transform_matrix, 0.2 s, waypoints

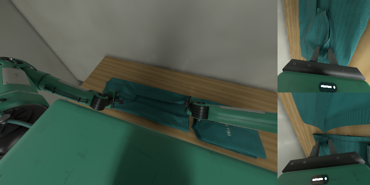R 515 -217 32, 64 -1 -77, -77 0 -64, 30. L 391 280 40, 61 -1 -79, -79 0 -61, 30. Base. Head 18 57. Camera 120 22 633, 51 17 -84, 31 -95 0
right matrix: -0.003 -0.771 0.637 0.515 -1.000 -0.003 -0.008 -0.217 0.008 -0.637 -0.771 0.032; gripper: 0.030
left matrix: -0.011 -0.791 0.612 0.391 -1.000 0.004 -0.013 0.280 0.008 -0.612 -0.791 0.040; gripper: 0.030
base: 0.000 0.000 0.000
head: 0.319 0.996

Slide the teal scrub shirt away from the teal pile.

right matrix: -0.003 -0.770 0.638 0.518 -1.000 -0.003 -0.007 -0.217 0.007 -0.638 -0.770 0.034; gripper: 0.034
left matrix: -0.010 -0.792 0.611 0.394 -1.000 0.003 -0.013 0.280 0.008 -0.611 -0.792 0.042; gripper: 0.034
